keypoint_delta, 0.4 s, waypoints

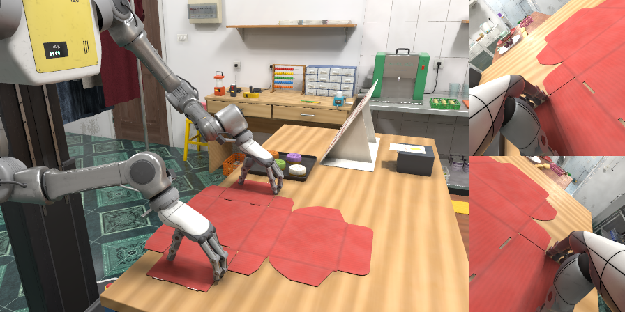R -91 498 663, -4 100 1, 92 4 -39, 104, tips 9 -10 133, 25 113 135, 6 112 135, -11 113 131. L 68 498 1044, -5 100 1, -92 -5 38, 104, tips 9 10 133, 25 -113 135, 6 -112 135, -11 -113 131. Base. Camera 1366, -1 35 94, 100 1 0

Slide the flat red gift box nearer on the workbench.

R449502520496498502496501502t500500500i500499500m500498500r500500500 L451502520497497501496500500t500500500i500500500m500502500r500500500 B500500500
